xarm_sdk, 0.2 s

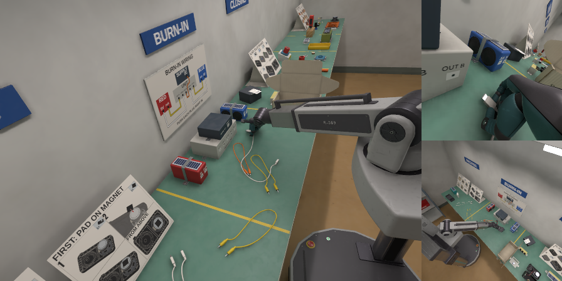R 546 -491 -3, 23 -4 -97, 16 -98 8, 1, tips 18 32 103, 19 60 104, 6 36 86, -9 31 77, -18 32 69. Base. Camera 373 633 785, 29 -76 -58, -96 -25 -15
arm.set_servo_cartesian([546.1, -491.0, -3.4, 175.5, -12.9, 10.0])
arm.set_gripper_position(6)
arm.move_thumb(17.9, 32.5, 103.2)
arm.move_index(18.7, 60.5, 104.1)
arm.move_middle(6.0, 35.7, 85.9)
arm.move_ring(-8.6, 31.3, 77.4)
arm.move_little(-18.0, 32.0, 69.5)
base.move(0.0, 0.0, 0.0)

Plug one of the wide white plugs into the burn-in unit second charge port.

arm.set_servo_cartesian([546.1, -490.6, -4.3, 175.4, -12.9, 10.0])
arm.set_gripper_position(1)
arm.move_thumb(17.8, 36.9, 101.6)
arm.move_index(19.4, 54.6, 101.4)
arm.move_middle(6.0, 33.7, 81.9)
arm.move_ring(-8.6, 30.3, 73.4)
arm.move_little(-16.1, 31.3, 66.2)
